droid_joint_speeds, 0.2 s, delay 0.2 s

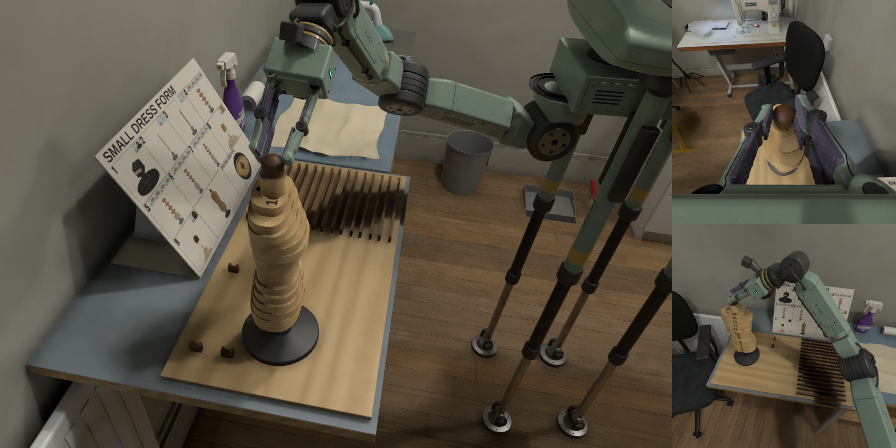R joints -7 103 -46 57 -92 79 -10, 753 494 391, 17 81 -56, 98 -20 0, 28. Torso joints 601. Base. Camera 643 1059 756, 3 -76 -65, -100 -8 4

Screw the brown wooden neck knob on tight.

[-0.09, 0.37, -0.55, 0.29, -0.78, 0.26, 1.68, 0.78, -0.001, 0.000, 0.000, 0.00]
